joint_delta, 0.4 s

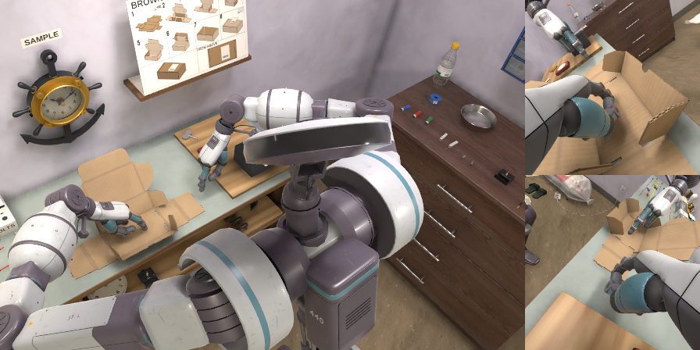R joints 78 53 -77 96 95 -64 -56, 633 -223 59, -1 -16 -99, -4 99 -16, 0, tips 45 95 117, 40 136 149, 7 50 80. L joints 67 48 -69 93 99 -60 -64, 627 158 11, -1 -4 -100, 6 100 -4, 0, tips 45 -96 117, 41 -136 150, 8 -50 80. Torso joints 516. Base. Camera -292 508 1367, 47 -49 -74, -63 -77 11

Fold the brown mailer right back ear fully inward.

R500515532533517543575500t500500499i500500500m500500501 L512491471506436502545500t500500500i497506502m500500500 T499 B500500500
